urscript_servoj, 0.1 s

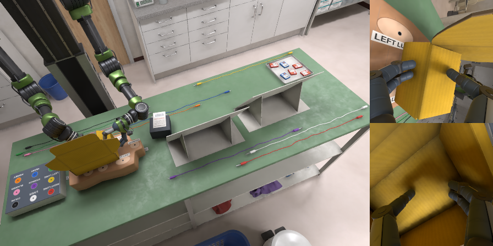R joints -18 10 89 22 -65 133, 561 -41 106, 10 -8 -99, -52 -85 2, 66, tips 0 -42 146, 12 41 147, -12 42 147. L joints 12 11 69 99 -84 72, 594 100 166, 35 -78 -52, 8 -53 85, 59, tips 0 37 135, 12 -36 136, -12 -41 136. Torso joints 787. Base. Camera 1289 301 1078, -57 17 -81, 41 91 -9
servoj([-0.3135, 0.1685, 1.5473, 0.3786, -1.1328, 2.3286]) # right
rq_move(121) # right
set_thumb([0.000, -0.042, 0.146]) # right
set_index([0.012, 0.041, 0.147]) # right
set_middle([-0.012, 0.042, 0.147]) # right
servoj([0.2051, 0.1931, 1.2050, 1.7358, -1.4735, 1.2522]) # left
rq_move(137) # left
set_thumb([0.000, 0.037, 0.135]) # left
set_index([0.012, -0.036, 0.136]) # left
set_middle([-0.012, -0.041, 0.136]) # left
set_torso([0.787])
set_base([0.000, 0.000, 0.0000])

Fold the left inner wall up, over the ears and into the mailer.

servoj([-0.3138, 0.1620, 1.5157, 0.3867, -1.0968, 2.3119]) # right
rq_move(152) # right
set_thumb([0.000, -0.043, 0.146]) # right
set_middle([-0.012, 0.028, 0.147]) # right
servoj([0.2021, 0.1971, 1.1970, 1.7423, -1.4704, 1.2512]) # left
rq_move(146) # left
set_thumb([0.000, 0.037, 0.134]) # left
set_middle([-0.012, -0.030, 0.135]) # left
set_torso([0.786])
set_base([0.000, 0.000, -0.0005])
